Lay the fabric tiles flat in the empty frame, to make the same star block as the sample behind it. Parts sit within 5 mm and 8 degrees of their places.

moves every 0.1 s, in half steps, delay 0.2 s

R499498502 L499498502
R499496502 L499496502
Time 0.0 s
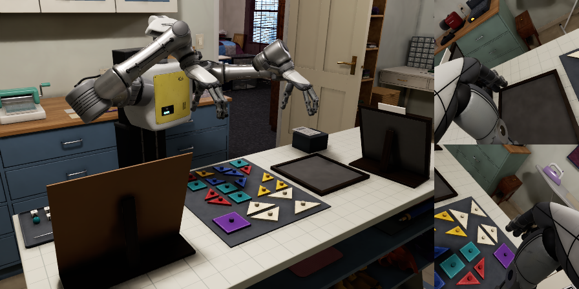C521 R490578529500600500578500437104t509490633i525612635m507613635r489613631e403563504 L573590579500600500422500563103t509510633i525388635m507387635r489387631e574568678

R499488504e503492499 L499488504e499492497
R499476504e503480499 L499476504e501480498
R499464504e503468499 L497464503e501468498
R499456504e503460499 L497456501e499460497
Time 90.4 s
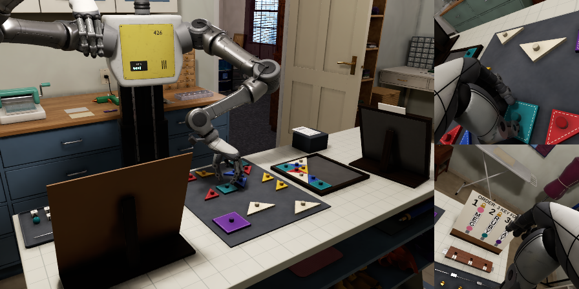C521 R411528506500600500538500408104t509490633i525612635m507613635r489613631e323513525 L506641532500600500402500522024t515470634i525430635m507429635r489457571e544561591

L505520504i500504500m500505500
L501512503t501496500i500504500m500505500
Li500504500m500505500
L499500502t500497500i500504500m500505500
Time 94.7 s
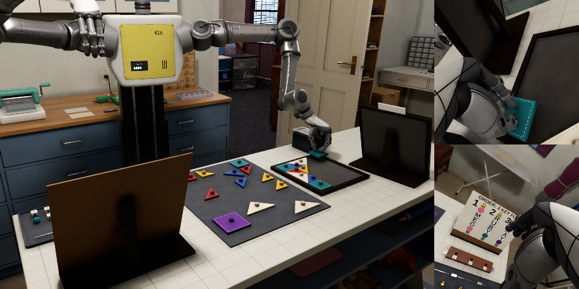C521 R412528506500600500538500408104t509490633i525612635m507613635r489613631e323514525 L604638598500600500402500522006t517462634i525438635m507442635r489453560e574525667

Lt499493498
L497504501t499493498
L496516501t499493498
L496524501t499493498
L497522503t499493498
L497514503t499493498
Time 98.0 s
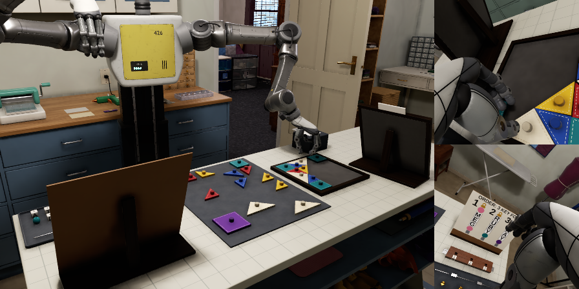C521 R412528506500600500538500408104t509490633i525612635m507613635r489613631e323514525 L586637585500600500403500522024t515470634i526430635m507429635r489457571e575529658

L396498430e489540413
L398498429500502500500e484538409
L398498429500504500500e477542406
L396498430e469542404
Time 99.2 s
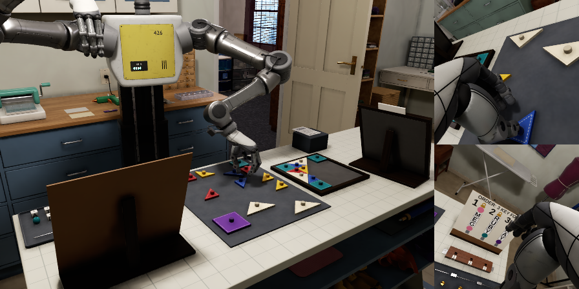C521 R412528506500600500538500408104t509490633i525612635m507613635r489613631e323513525 L519637538500600500404500528024t515470634i526430635m507429635r489457571e555555601

L418510444
L439514458
L460514475497502501500
L479510488
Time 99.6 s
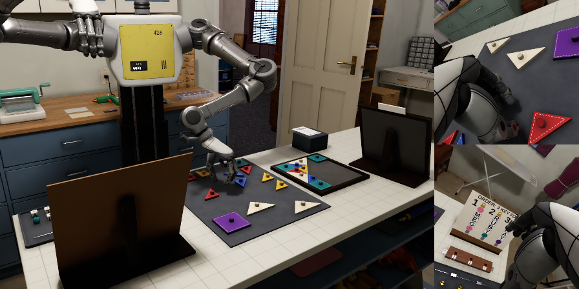C521 R411528506500600500538500408104t509490633i525612635m507613635r489613631e323513525 L498638524500600501404500529024t515470634i526430635m507429635r489457571e538560585

L492504497
hold
hold
hold
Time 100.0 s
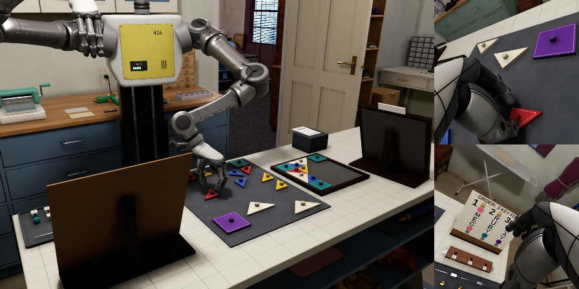C521 R411528506500600500538500408104t509490633i525612635m507613635r489613631e323513525 L492640520500600500405500530024t515470634i526430635m507429635r489457571e532563582

hold
hold
L505498504
hold
hold
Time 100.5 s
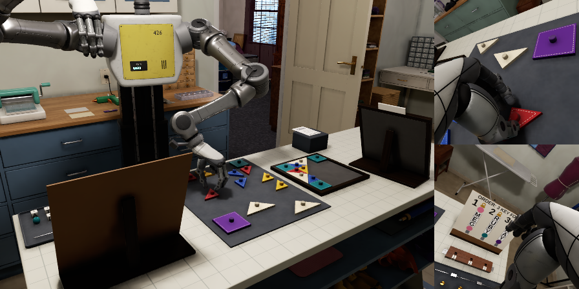C521 R411528506500600500538500408104t509490633i525612635m507613635r489613631e323513525 L492640519500600500405500530024t515470634i526430635m507429635r489457571e532563582

hold
L503512503t500499500i500501500m500501500
L505524504t501496500i500504500m500505500
L503522503i500504500e492506497
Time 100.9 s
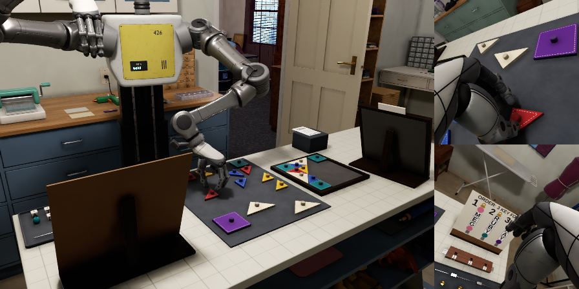C521 R411528506500600500538500408104t509490633i525612635m507613635r489613631e323513525 L493640520500600500405500530024t515470634i526430635m507429635r489457571e533563582

L501512504t501496500i500505500m500505500
Lt501496500i500505500m500505500
L501500503i500505500m500505500
L501500503t501496500i500505500m500505500
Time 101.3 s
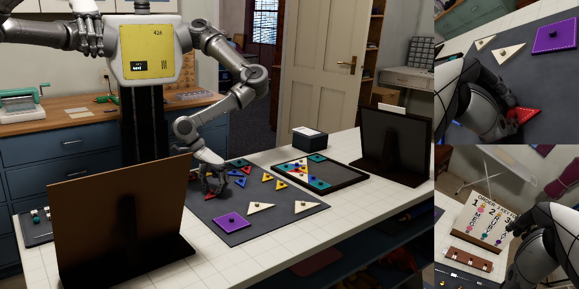C521 R411528506500600500538500408104t509490633i525612635m507613635r489613631e323513525 L493645520500600500405500530016t516466634i526434635m507434635r489457571e532564582

Lt501496500i500505500m500505500
Lt500501500i499500500m500505500
Lt500499499i499502499m500501499
Lt501494498i499504498m500502498r500500499
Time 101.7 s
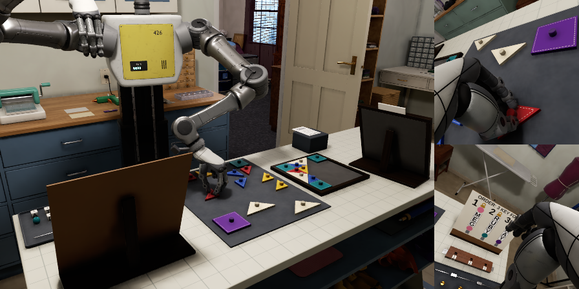C521 R411528506500600500538500408104t509490633i525612635m507613635r489613631e323513525 L493645520500600500405500530008t516463634i526438636m507440636r489457571e532564582

Lt501489497i499505498m500502498r500500497
L501486503t501491498i500504499
L503472503t501492498r500500497
L515462512t500492498i499505499r500500497
L530458522t500493498r500500497
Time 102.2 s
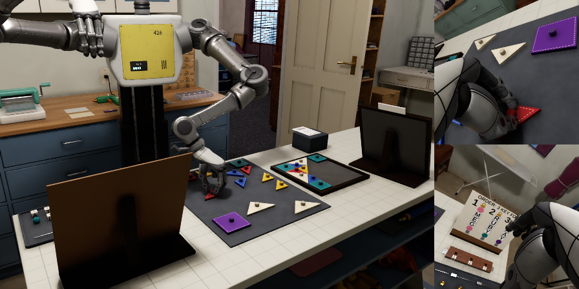C521 R411528506500600500538500408104t509490633i525612635m507613635r489613631e323513525 L493644520500600500405500530006t516462634i526439635m507441635r489457569e532564582

L551466536t500492498r500499497
L571476550t500492498i499506498r500499497e563472544
L591488561t500492498r500499497e572470560
L600494569t500492498r500499497e575472574
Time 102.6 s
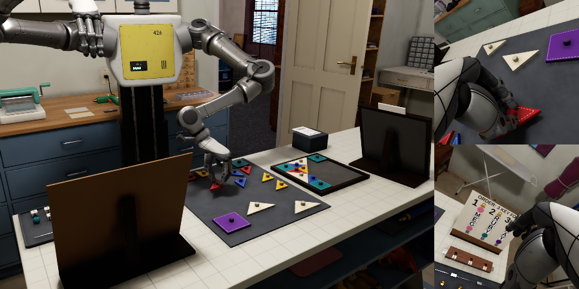C521 R411528506500600500538500408104t509490633i525612635m507613635r489613631e323513525 L499636524500600500405500530006t516462634i526439636m507441635r489456565e540560587

L605498573e572474584
L605500573e566472588
L604500570t500492498r500498499e558468587
L604500572e551466589
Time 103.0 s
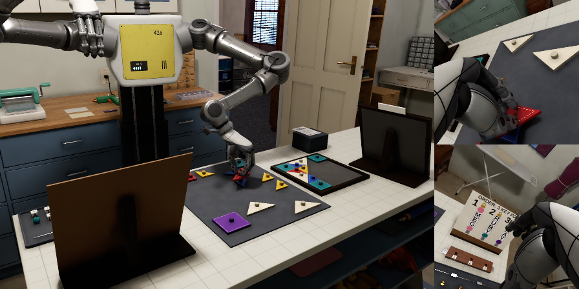C521 R411528506500600500538500408104t509490633i525612635m507613635r489613631e323513525 L520635538500600500405500530006t516462634i526439636m507441635r489455562e557553603

L604498570e545462591
L604498572e537462590
L604498570e531460590
L602498571e523462587
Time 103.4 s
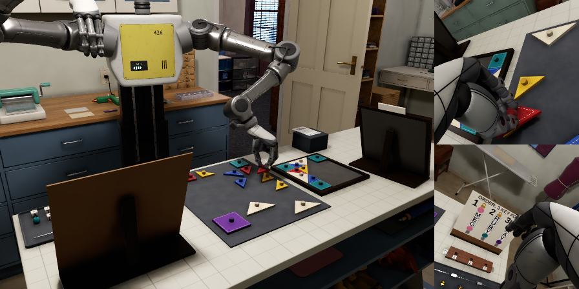C521 R412528506500600500538500408104t509490633i525612635m507613635r489613631e323513525 L543635553500600500405500530006t516462634i526439636m507441635r489453561e569545624

L602498569e517464583
L604500570501498498500e512464579
L604500572t500492497e507462569
L600500569
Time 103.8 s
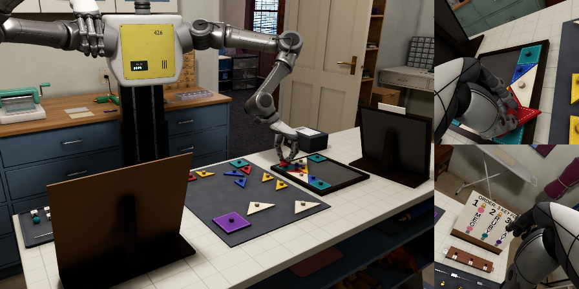C521 R412528506500600500538500408104t509490633i525612635m507613635r489613631e323513525 L566635568499600500405500530006t516462634i526439636m507441635r489453560e574536644

L588504562
L573506550
L552510538
L532508524
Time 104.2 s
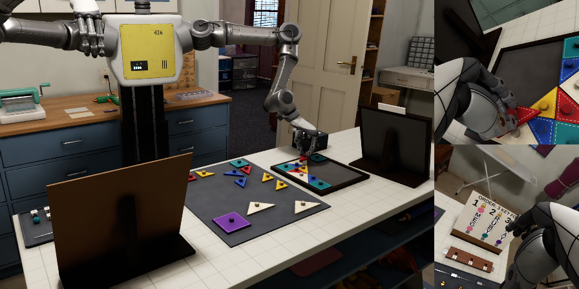C521 R412528506500600500538500408104t509490633i525612635m507613635r489613631e323513525 L588636583500600500405500530006t517462634i526439636m507441635r489453561e575529658

L513504511
hold
hold
hold
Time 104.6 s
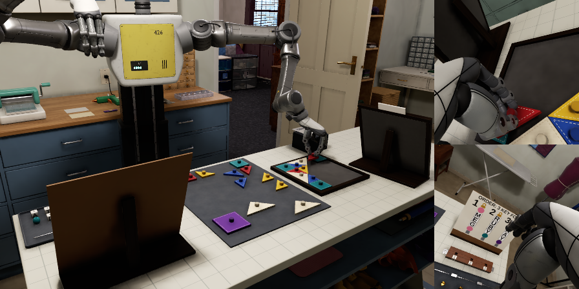C521 R412528506500600500538500408104t509490633i525612635m507613635r489613631e323513525 L596638588500600500404500530006t517462634i526439636m507441635r489453561e575528662

L497498501
hold
L496498501
L494498500
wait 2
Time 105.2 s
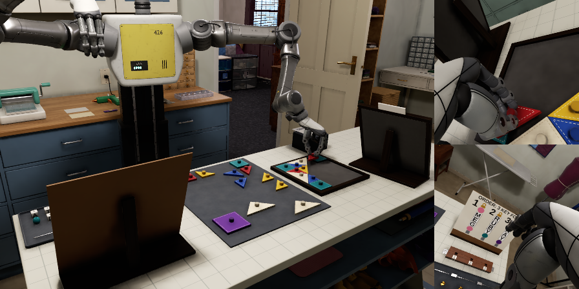C521 R412528506500600500538500408104t509490633i525612635m507613635r489613631e323513525 L596638588500600500404500529006t517462634i526439636m507441635r489453561e575528662

hold
L497502501500492500500
L496506501500484500500
L496512499500488500500
L498514499
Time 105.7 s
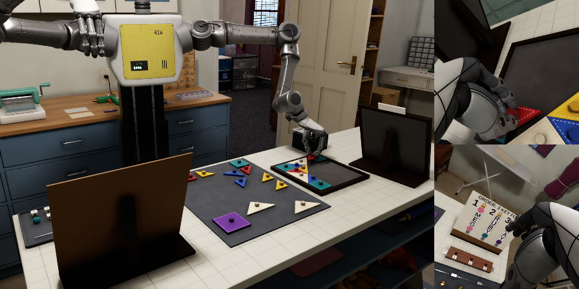C521 R412528506500600500538500408104t509490633i525612635m507613635r489613631e323513525 L596638588500600500404500527006t517462634i526439636m507441635r489453561e575529662

L499516502e500510487
L497514503e500510487
L496510505e499510496
L498506506e499508496
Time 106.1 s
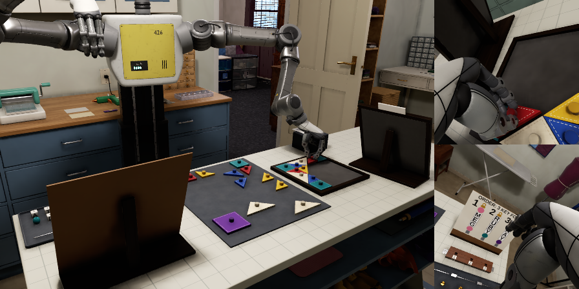C521 R412528506500600500538500408104t509490633i525612635m507613635r489613631e323514525 L595642588500600500402500522006t517462634i526439636m507441635r489453561e575531659

L498504506e500504494
L499502504
Lt500492498i498506498m500501500
hold
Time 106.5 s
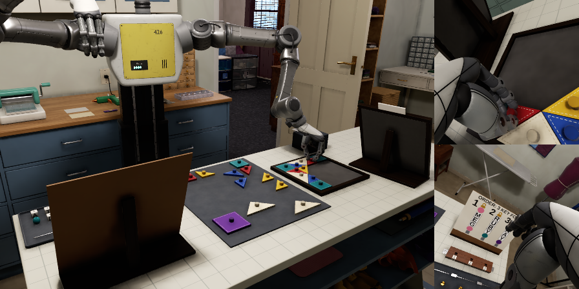C521 R412528506500600500538500408104t509490633i525612635m507613635r489613631e323513525 L595644589500600500402500522006t516462634i526439636m507441635r489453561e575532659

hold
Lt500496499i499503499
L497498503t500499500i501500500m500500499
Lt500501500i500499500m500499500
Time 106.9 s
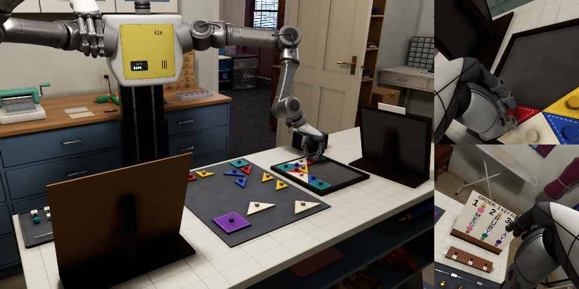C521 R412528506500600500538500408104t509490633i525612635m507613635r489613631e323513525 L595644589500600500402500522006t516462634i526439636m507441635r489453561e575532659

Li500499500m500499500
Lt500501500i500499500m500499500
L499496502t500501500i500498500m500498500
L499494502t499504500i500494500m500494500
L498488499t499507499i499491499m500490500r500502505
